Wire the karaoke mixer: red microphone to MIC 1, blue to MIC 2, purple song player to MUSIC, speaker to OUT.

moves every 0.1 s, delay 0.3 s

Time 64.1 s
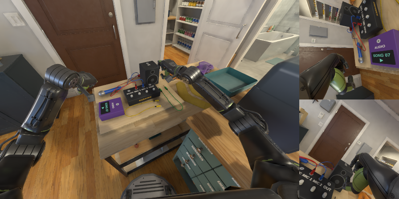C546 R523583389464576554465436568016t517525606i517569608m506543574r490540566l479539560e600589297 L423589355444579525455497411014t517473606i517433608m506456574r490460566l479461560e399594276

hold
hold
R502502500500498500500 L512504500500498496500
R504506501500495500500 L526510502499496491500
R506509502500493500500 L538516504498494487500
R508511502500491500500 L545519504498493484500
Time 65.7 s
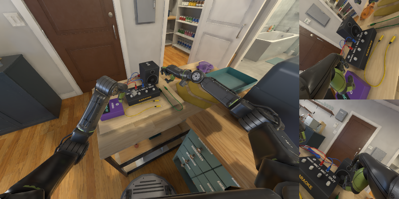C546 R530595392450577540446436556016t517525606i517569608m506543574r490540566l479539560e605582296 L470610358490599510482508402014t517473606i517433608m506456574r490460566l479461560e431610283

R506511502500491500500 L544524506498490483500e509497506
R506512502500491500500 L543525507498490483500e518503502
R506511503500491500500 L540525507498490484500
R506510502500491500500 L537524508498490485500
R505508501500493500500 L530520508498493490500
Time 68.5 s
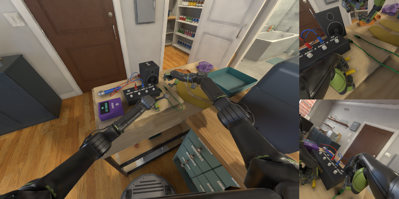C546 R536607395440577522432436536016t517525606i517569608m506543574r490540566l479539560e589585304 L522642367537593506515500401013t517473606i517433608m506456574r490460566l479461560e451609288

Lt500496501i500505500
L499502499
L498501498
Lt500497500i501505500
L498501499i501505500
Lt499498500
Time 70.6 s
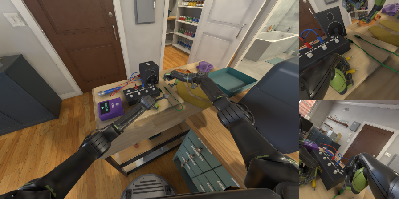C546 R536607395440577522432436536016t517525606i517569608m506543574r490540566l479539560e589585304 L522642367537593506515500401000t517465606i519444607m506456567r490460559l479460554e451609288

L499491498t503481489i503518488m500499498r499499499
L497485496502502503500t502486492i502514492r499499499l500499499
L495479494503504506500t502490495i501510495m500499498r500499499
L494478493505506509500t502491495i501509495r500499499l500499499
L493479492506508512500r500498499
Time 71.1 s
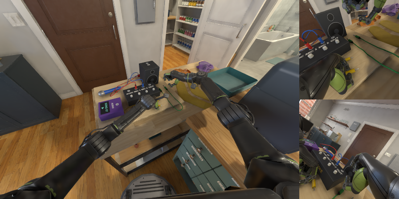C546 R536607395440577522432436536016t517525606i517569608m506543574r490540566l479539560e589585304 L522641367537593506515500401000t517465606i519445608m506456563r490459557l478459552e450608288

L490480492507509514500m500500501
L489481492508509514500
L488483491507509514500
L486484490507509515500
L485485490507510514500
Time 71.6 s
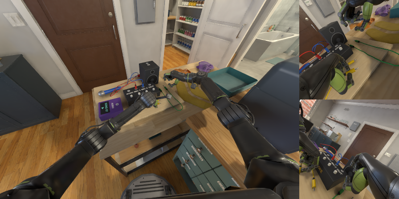C546 R536607395440577522432436536016t517525606i517569608m506543574r490540566l479539560e589585304 L518631364520597512502512401001t518465606i519444608m506455562r490457555l478458551e446605290

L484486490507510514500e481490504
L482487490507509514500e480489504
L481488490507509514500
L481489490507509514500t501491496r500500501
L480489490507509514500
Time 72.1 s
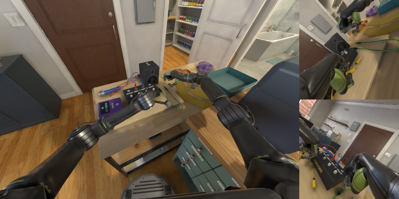C546 R536607395440577522432436536016t517525606i517569608m506543574r490540566l479539560e589585304 L509623360498597525480524405001t518465606i519444608m506455562r490456555l478458550e437601293

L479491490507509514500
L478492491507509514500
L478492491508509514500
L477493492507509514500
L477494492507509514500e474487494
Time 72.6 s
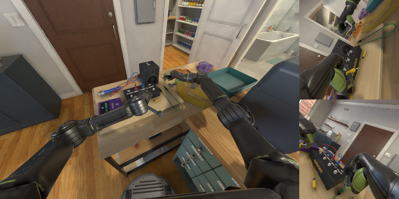C546 R536607395440577522432436536016t517525606i517569608m506543574r490540566l479539560e589585304 L498617356478589540457528414001t518465606i519445608m506455562r490456556l478458551e426597293

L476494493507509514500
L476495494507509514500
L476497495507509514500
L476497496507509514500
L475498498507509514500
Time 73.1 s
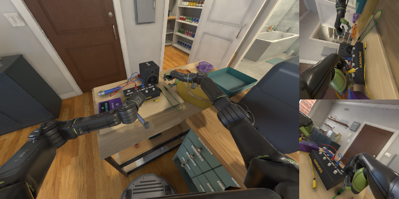C546 R536607395440577522432436536016t517525606i517569608m506543574r490540566l479539560e589585304 L487614353466576556438526426001t518465606i519445608m506455562r490456556l478458551e412591289

L475499499508509514500
L475499500508509514500
L476500502507509514500
L475501505507509514500e480486485
L471503509507509513500e480486483
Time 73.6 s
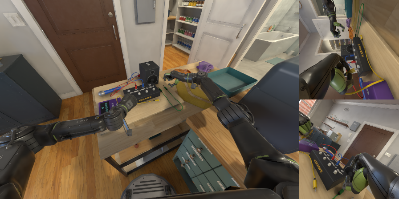C546 R536607395440577522432436536016t517525606i517569608m506543574r490540566l479539560e589585304 L472612352459555573419516443001t518465606i519445608m506455562r490456556l478458551e399586282

L468505513506507511500e482489482
L470505515503504506500e488491487
L477504515501502502500
L487502510
hold
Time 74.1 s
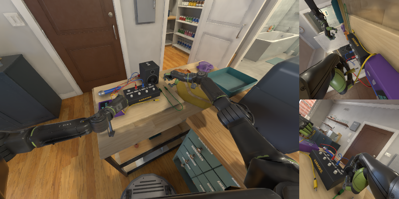C546 R536607395440577522432436536016t517525606i517569608m506543574r490540566l479539560e589585304 L460612356460536585410502457001t518465606i519445608m506455563r490456556l478458551e388579273

hold
hold
hold
hold
L501499499
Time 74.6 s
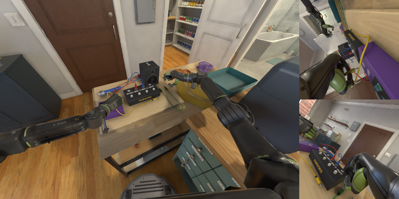C546 R536607395440577522432436536016t517525606i517569608m506543574r490540566l479539560e589585304 L451614362462533586409500459001t518465606i519445608m506455563r490456556l478458551e386577270

L502499499
hold
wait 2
L502500503502500502500
L503503507503500504500
L503507505
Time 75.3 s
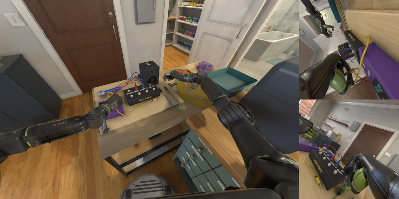C546 R536607395440577522432436536016t517525606i517569608m506543574r490540566l479539560e589585304 L452614362462533586409500459001t518465606i519445608m506455563r490456556l478458551e386578271

L501509501501500501500
L500508499
L499505499
L500503499
L500503499
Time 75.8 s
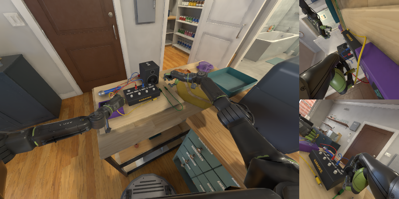C546 R536607395440577522432436536016t517525606i517569608m506543574r490540566l479539560e589585304 L453617364460529587409498459001t518465606i519445608m506455563r490456556l478458551e388580272

L500503499
L500503499
hold
hold
Li502509494
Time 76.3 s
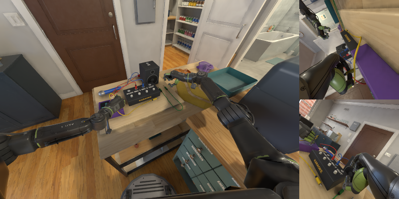C546 R536607395440577522432436536016t517525606i517569608m506543574r490540566l479539560e589585304 L453620364460529587409498459001t518465606i519445608m506455563r490456556l478458551e389582272

Lt502489494i503511492
L500501499t502486492i503514490
L500503499t503484491i504516489
L501505499t502480489i504518488
L500506499t503479487i505520486
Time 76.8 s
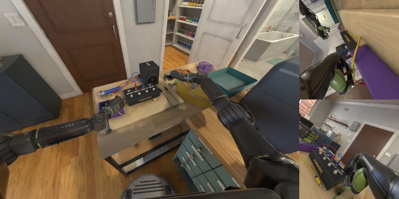C546 R536607395440577522432436536016t517525606i517569608m506543574r490540566l479539560e589585305 L453620364460529587409498459001t518465606i519445608m506455563r490456556l478458551e389582272

L500508499
L500508499t504479487
L500510498
L500512498
L500514498
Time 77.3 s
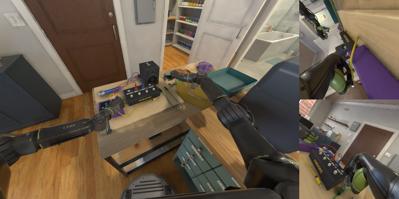C546 R536607395440577522432436536016t517525606i517569608m506543574r490540566l479539560e589585305 L453622365460528588409498459000t516465606i519445608m506455563r490456556l478458551e389583272

L500516498
L500517498
hold
hold
R500500501
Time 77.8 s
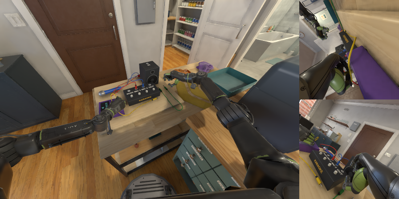C546 R536607396440577522432436536016t517525606i517569608m506543574r490540566l479539560e589585306 L453623366460527588409499459000t512464605i519445608m506455563r490456556l478458551e390585273

L500514498498500501500
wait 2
L499514497
L498514496
hold
L499515496
L499516496
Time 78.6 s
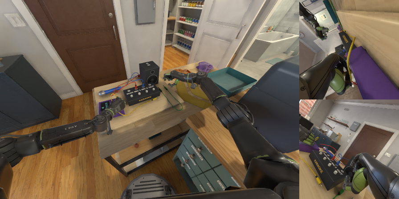C546 R536607396440577522432436536016t517525606i517569608m506543574r490540566l479539560e588585306 L453624366460527588409499459000t511464605i519445608m506455563r490456556l478458551e390585273

L499516497
hold
hold
hold
L499512497
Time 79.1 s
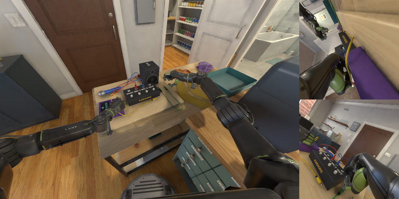C546 R536607396440577522432436536016t517525606i517569608m506543574r490540566l479539560e588585306 L452624365460527588409498459000t511464605i519445608m506455563r490456556l478458551e390585272

L500508498t508482490i504517487m500501501r500501501l501501501
L500503498t507493498i501506494m500499504r500500503l501502503
L501500498t505504502i499493499m500501509r500504506l501503505
L501499498t505508501i499490499m500501510r500502505l501502507
L501496499t505509501i499489500r500501503l500501506
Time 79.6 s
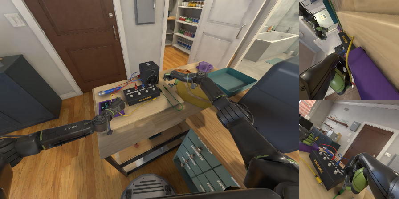C546 R536607396440577522432436536016t517525606i517569608m506543574r490540566l479539560e589585306 L453624365460528587409498459000t512464605i519445608m506455563r490457557l478458551e390585272

L500493499t503507501i499494501r500500502
L500493499t502503500m500500501r500500502e499495502
L500494499t500499500m500500501r500500502e500495503
L500496499t499498499i500501500r500500502
Lr500500502
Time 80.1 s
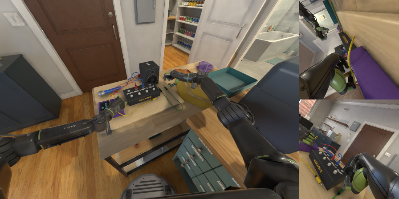C546 R536607395440577522432436536016t517525606i517569608m506543574r490540566l479539560e589585304 L453623364460529587409497459014t518474607i517433608m506456574r490459563l478461559e389584271

hold
hold
Li500501500
Lt500496500i501505500
hold
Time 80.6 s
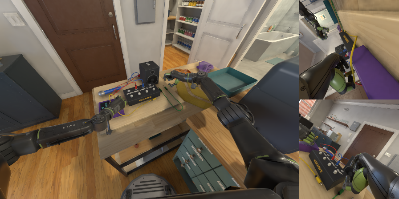C546 R536607395440577522432436536016t517525606i517569608m506543574r490540566l479539560e589585304 L453622364460529587409497459012t517472606i517434608m506456574r490459566l478461559e389583272

Lt500496500i500505500
Li500505500
Lt500498500i500505500
Lt500503500i501505500
Li501505500
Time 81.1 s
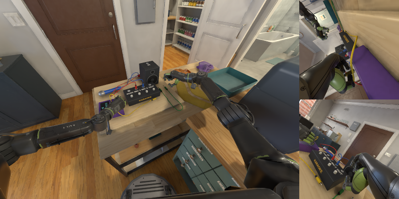C546 R536607395440577522432436536016t517525606i517569608m506543574r490540566l479539560e589585304 L453622364460528587409497459006t517469606i518439608m506456574r490459566l478461559e389583272

Li501505500
Li500505499
Li500505499
Lt501495498i501505497m500500499
Lt501486494i502511492m500500497r500500497l501499498
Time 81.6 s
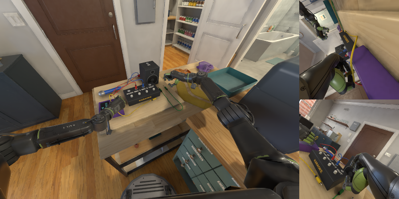C546 R536607395440577522432436536016t517525606i517569608m506543574r490540566l479539560e589585304 L453622364460528587409497459005t517471606i519446608m506456574r490459566l478461559e389583272

Lt502479490i504516487
Lt502478488i504520484m500500497r500500497l501500497
L499500499i504522483m500500497r500500497l500500498
L500502499t503479487m500500497l500500498
L500505499m500500497r500500497l500500498
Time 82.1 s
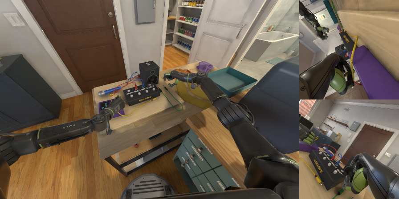C546 R536607395440577522432436536016t517525606i517569608m506543574r490540566l479539560e589585304 L453622364460528587409497459001t518467607i520446609m506456572r490459564l479460558e389583272

L500507499m500500497r500500497l501499498
L500509499t503478486i505523482m500500497l500499498
L500510499m500500497r500499497l500499498
L500512499
L499513499m500499498l500499498
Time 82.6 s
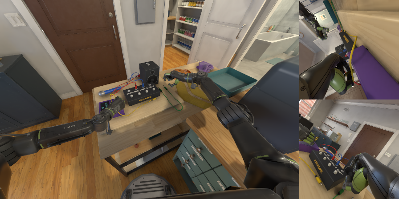C546 R536607395440577522432436536016t517525606i517569608m506543574r490540566l479539560e589585305 L453622365460528587409498459000t516466607i519446609m506456567r490459559l479460554e389584272

L499515499
L499516499m500499498r499499499
L499516498
hold
hold
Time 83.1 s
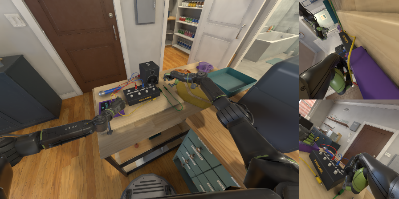C546 R536607396440577522432436536016t517525606i517569608m506543574r490540566l479539560e588585306 L453624365460527588409498459000t513465606i519446610m506455564r490459557l478458551e390585273

hold
L499514498
L498514497
L498515496
hold
L499516497
L498517497
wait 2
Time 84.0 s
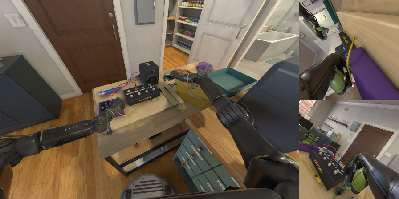C546 R536607396440577522432436536016t517525606i517569608m506543574r490540566l479539560e588585306 L453624365460527588409498459000t511465606i519446610m506455562r490458556l478458551e390585272

L498516496
L497516495
hold
L496516495
L496516494
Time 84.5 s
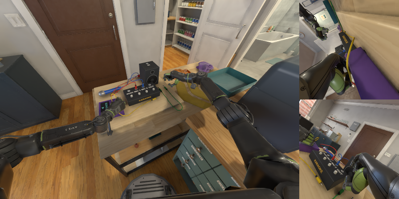C546 R536607396440577522432436536016t517525606i517569608m506543574r490540566l479539560e588585306 L453624365460527588409499459000t511465606i519446610m506455562r490458556l478458551e390586272

L495516494
Li506524480r500499499
L496515495
hold
hold
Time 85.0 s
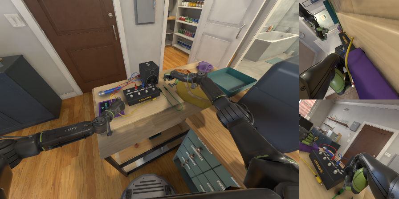C546 R536607396440577522432436536016t517525606i517569608m506543574r490540566l479539560e588585306 L452625364461527588409499459000t511465606i518445610m506455562r490458556l478458551e389586271

L498508497t509482489i505522483m500500501r500500501
L501498499t507490494i502510491m500501505r500501504l501501503
L501496500t506502499i500495497r500502509l501503505
L500495499t504506500i498490497m500502508r500501506l500502504
L500495499t502507501i494489498m500501508
L500491502t501506501i497492500m500500506r500500502l500500502
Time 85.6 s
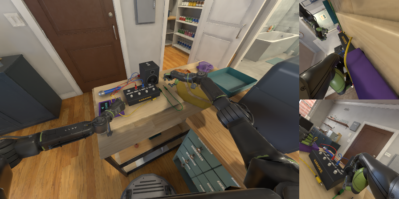C546 R536607395440577522432436536016t517525606i517569608m506543574r490540566l479539560e589585305 L453625364460528587409498459000t514465607i520445610m506455564r490458557l478458552e390585271

L499492503t500502500i498498500
L498493502t499499500r500500502
L499496501i500501500r500500502l500500502
Lt500499500r500501501
Lr500501501
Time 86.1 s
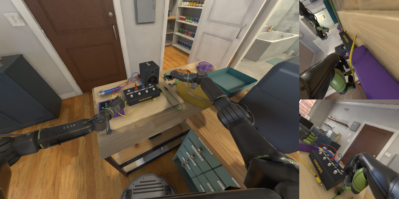C546 R536607395440577522432436536016t517525606i517569608m506543574r490540566l479539560e589585304 L453622365460529587409497459012t518473607i518434608m506457574r490459564l478461557e389584272

L500499499l501500501
L500499498t499506500i499494500
L502498494t498516505i498483507
L505497488t498519513i497475517e499498500
L509493479t499524516i499478516e498497499
L512489475500499499500t501518512
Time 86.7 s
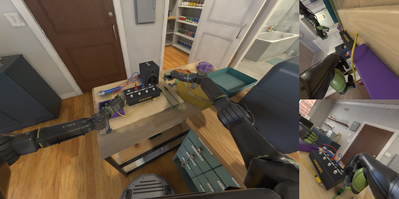C546 R536607395440577522432436536016t517525606i517569608m506543574r490540566l479539560e589585304 L452621365460528587409497459012t517472607i517434608m506457574r490460566l479461559e389583272

L510490482498497497500t500510505i500494502
L505492491495494494500
L504491496493491491500t499502500
L506490497492490489500t499502500
L507490496491489488500
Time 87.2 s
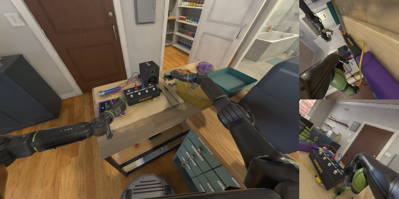C546 R536607395440577522432436536016t517525606i517569608m506543574r490540566l479539560e589585305 L457618356459531586409499458055t516502624i515405625m506457574r490460566l479461560e388582271

L508489496491488488500
L509489497492488487500
L509490498492489487500
L509491499492489487500
L509491499492488487500
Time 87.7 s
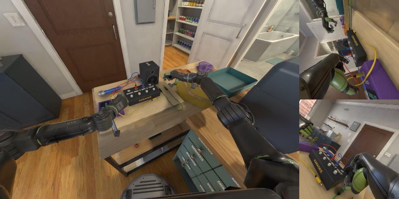C546 R536607395440577522432436536016t517525606i517569608m506543574r490540566l479539560e589585305 L459614354452552571420508441058t515503624i515403626m506457574r490460566l479461560e392582277

L510492500492488487500e514499515
L511492501493488487500
L512493501494488487500
L512495500494489487500
L513495501494489486500
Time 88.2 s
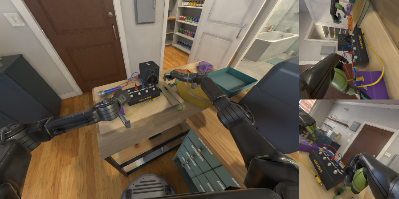C546 R536607395440577522432436536016t517525606i517569608m506543574r490540566l479539560e589585304 L464611353454571553436514425058t515503624i515403626m506457574r490460566l479461560e399583284

L513496502494488486500
L514498502495488486500
L514499502495488486500
L514500503495488487500
L515502503496488486500
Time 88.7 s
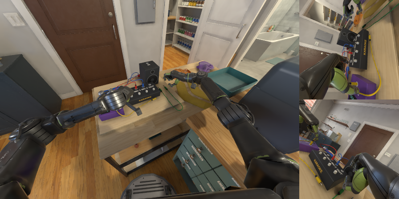C546 R536607395440577522432436536016t517525606i517569608m506543574r490540566l479539560e589585304 L471609353465587534458517411058t515503624i515403626m506457574r490460566l479461560e408585289

L515503503497488486500
L514504503497488486500e515507504
L515507503497488486500
L516508504497488486500
L516509504498488486500
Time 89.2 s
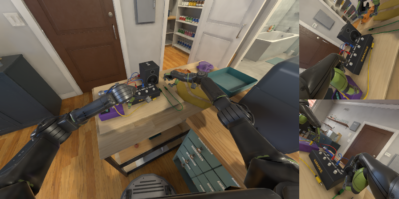C546 R536607395440577522432436536016t517525606i517569608m506543574r490540566l479539560e589585304 L481610354485597518487516402058t515503624i515403626m506457574r490460566l479461560e417590292

L516511504499487486500
L515513504499487487500
L515514504499487487500
L515516505500487486500
L516518505500487486500
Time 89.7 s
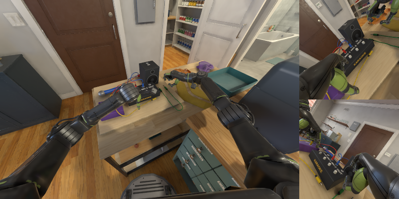C546 R536607395440577522432436536016t517525606i517569608m506543574r490540566l479539560e589585304 L491615356508599511513510401058t515503624i515403626m506457574r490460566l479461560e425596293

L517520505500488488500
L518522505501489489500
L516522506501493493500
L513519505
L508511503
